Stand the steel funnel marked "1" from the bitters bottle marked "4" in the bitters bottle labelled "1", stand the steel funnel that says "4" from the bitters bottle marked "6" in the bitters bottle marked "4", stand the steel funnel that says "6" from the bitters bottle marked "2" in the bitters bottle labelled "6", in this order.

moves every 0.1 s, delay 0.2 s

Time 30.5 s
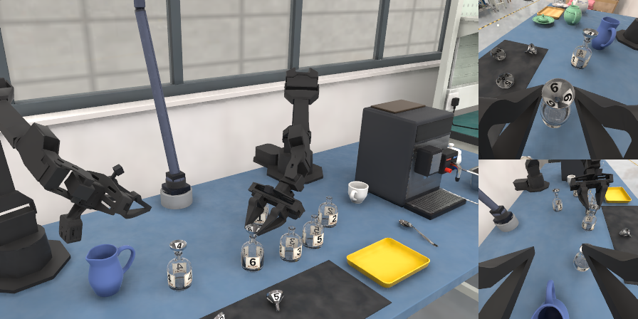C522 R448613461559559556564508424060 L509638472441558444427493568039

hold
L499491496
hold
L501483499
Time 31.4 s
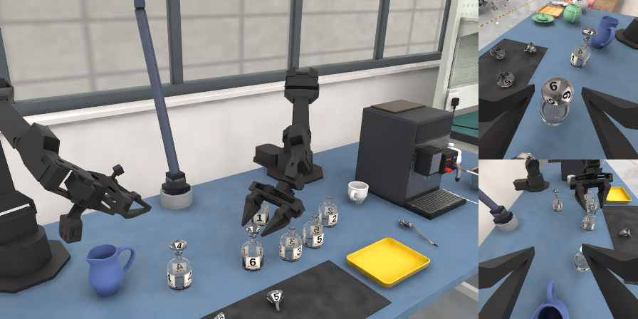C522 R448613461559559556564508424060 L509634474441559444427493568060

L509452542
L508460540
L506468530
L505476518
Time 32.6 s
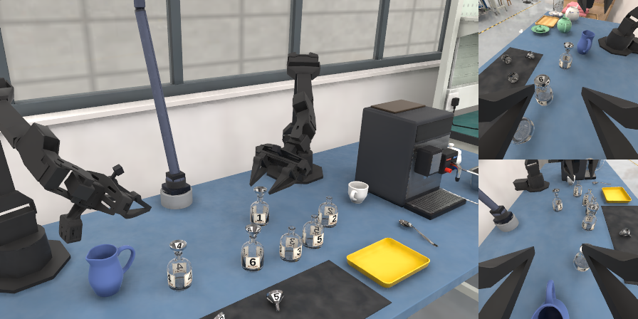C522 R448613461559559556564508424060 L514619491441558443428494569060

hold
hold
hold
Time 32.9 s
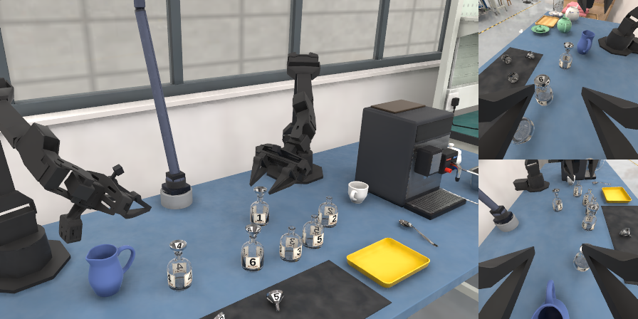C522 R448613461559559556564508424060 L514619491441558443428494569060

hold
hold
hold
L501485501
hold
hold
hold
L501485501497499501500
done
